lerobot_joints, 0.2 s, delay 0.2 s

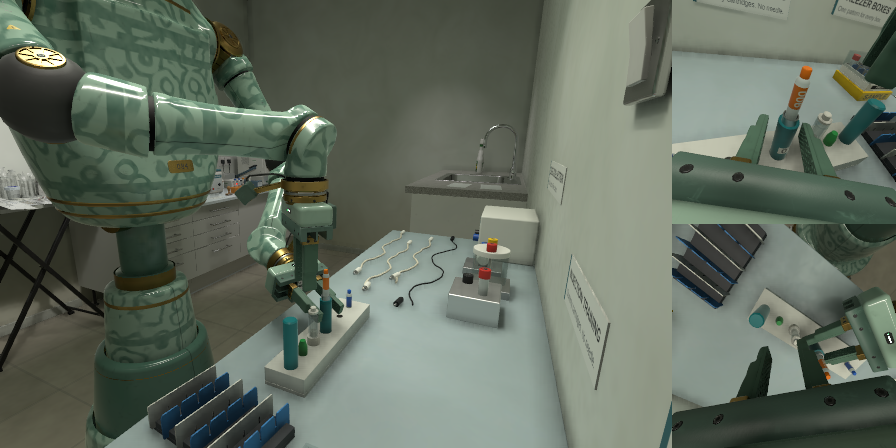R joints 55 13 -74 73 87 -104 42, 463 -64 157, 0 -1 -100, -73 68 0, 32. L joints 32 15 -90 67 -45 -50 -51, 466 5 71, 87 -36 -34, -39 -92 -1, 38. Torso joints 500. Base. Camera 729 -513 365, -42 88 -23, 90 43 1
{"right_j1.pos": 55.5, "right_j2.pos": 13.4, "right_j3.pos": -73.9, "right_j4.pos": 73.3, "right_j5.pos": 87.2, "right_j6.pos": -104.0, "right_j7.pos": 41.6, "right_grip.pos": 29, "left_j1.pos": 32.1, "left_j2.pos": 14.5, "left_j3.pos": -90.4, "left_j4.pos": 67.1, "left_j5.pos": -44.8, "left_j6.pos": -50.4, "left_j7.pos": -51.3, "left_grip.pos": 35, "t1.pos": 499.5, "forward.pos": 0.0, "left.pos": 0.0, "turn_left.pos": 0.0}

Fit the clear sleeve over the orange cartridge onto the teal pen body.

{"right_j1.pos": 54.4, "right_j2.pos": 8.6, "right_j3.pos": -75.8, "right_j4.pos": 66.3, "right_j5.pos": 83.0, "right_j6.pos": -98.5, "right_j7.pos": -0.7, "right_grip.pos": 29, "left_j1.pos": 32.1, "left_j2.pos": 14.5, "left_j3.pos": -90.4, "left_j4.pos": 67.2, "left_j5.pos": -44.6, "left_j6.pos": -50.4, "left_j7.pos": -51.5, "left_grip.pos": 35, "t1.pos": 499.5, "forward.pos": -0.1, "left.pos": 0.0, "turn_left.pos": 0.0}
